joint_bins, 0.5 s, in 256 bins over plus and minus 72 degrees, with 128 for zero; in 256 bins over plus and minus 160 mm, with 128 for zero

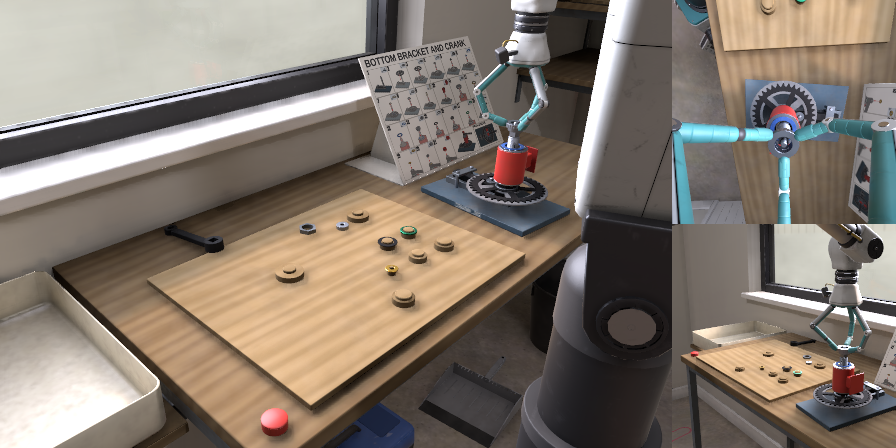R joints 67 118 -100 91 -79 59 -155, 158 -695 156, 0 0 -100, 56 -83 0, 33, tips 0 -23 167, 18 11 166, -21 12 167. Torso joints 502. Base. Camera 72 459 532, 33 -82 -46, -93 -38 0

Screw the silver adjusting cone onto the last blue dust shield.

125 127 128 127 130 125 160 26 128 128 128 128 128 128 128 128 128 127 128 128 128
